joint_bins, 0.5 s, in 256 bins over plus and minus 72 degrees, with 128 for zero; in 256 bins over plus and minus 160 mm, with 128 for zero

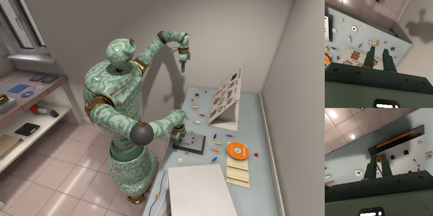R joints 110 26 -116 107 -110 78 -113, 457 -100 41, 0 1 -100, 18 98 1, 14. L joints 156 63 -119 117 163 -124 102, 392 312 310, 1 0 -100, -17 99 0, 21. Torso joints 269. Base. Camera 616 -754 857, -27 73 -63, 95 31 -5

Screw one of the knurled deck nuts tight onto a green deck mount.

119 131 138 128 118 138 230 18 128 128 128 128 128 128 128 50 128 128 128 128
